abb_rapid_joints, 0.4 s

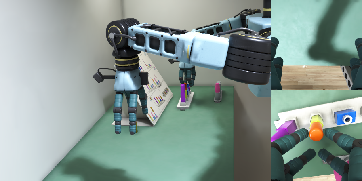R joints 40 92 -51 109 88 -79 117, 387 -447 98, 0 0 -100, -17 -99 0, 24, tips 18 -20 131, 19 20 131, -19 10 128, -19 -10 128. L joints 135 77 -124 105 102 -98 116, 424 394 249, 0 0 -100, 0 -100 0, 112, tips 19 66 131, 19 -66 131, -19 -66 131, -19 66 131. Torso joints 644. Base. Camera 170 1223 582, 27 -92 -29, -96 -25 -8
T_ROB_R: MoveAbsJ [40.3,92.0,-50.8,108.9,88.0,-79.5,117.4], vmax, fine, tool0;
T_ROB_R: g_MoveTo 23.9;
T_ROB_R: Set_thumb [18.1,-20.0,130.7];
T_ROB_R: Set_index [18.6,20.1,131.3];
T_ROB_R: Set_middle [-18.6,10.2,127.6];
T_ROB_R: Set_ring [-18.6,-9.9,127.9];
T_ROB_L: MoveAbsJ [135.5,77.2,-123.7,104.8,101.7,-98.2,115.5], vmax, fine, tool0;
T_ROB_L: g_MoveTo 111.7;
T_ROB_L: Set_thumb [18.6,66.1,131.1];
T_ROB_L: Set_index [18.6,-66.1,131.0];
T_ROB_L: Set_middle [-18.6,-66.1,131.0];
T_ROB_L: Set_ring [-18.6,66.1,131.0];
Set_torso [644.4];
Set_base [0.0,0.0,0.0];

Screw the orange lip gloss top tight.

T_ROB_R: MoveAbsJ [39.6,90.9,-49.5,104.8,88.2,-80.3,54.3], vmax, fine, tool0;
T_ROB_R: g_MoveTo 30.1;
T_ROB_R: Set_thumb [18.1,-23.0,131.7];
T_ROB_R: Set_index [18.6,23.1,131.3];
T_ROB_R: Set_middle [-18.6,22.5,131.1];
T_ROB_R: Set_ring [-18.6,-22.6,131.3];
